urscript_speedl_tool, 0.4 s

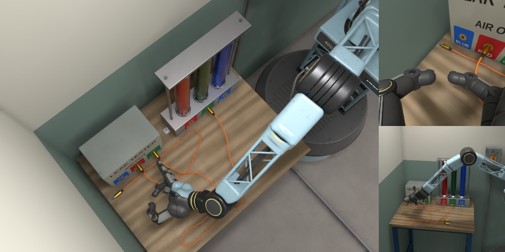R -129 1344 144, -80 60 8, 25 20 95, 19, tips 0 -22 158, 30 125 157, 0 20 160, -30 121 160. Base. Camera 1448, 0 96 29, 100 0 0

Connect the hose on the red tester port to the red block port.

speedl(in_tool([0.010, -0.092, 0.027, 0.57, -0.16, -0.37]), a=5)
rq_move(222)
set_thumb([0.000, 0.000, 0.000])
set_index([0.000, 0.000, 0.000])
set_middle([0.000, 0.000, 0.000])
set_ring([0.000, -0.003, 0.003])
set_base([0.000, 0.000, 0.000])
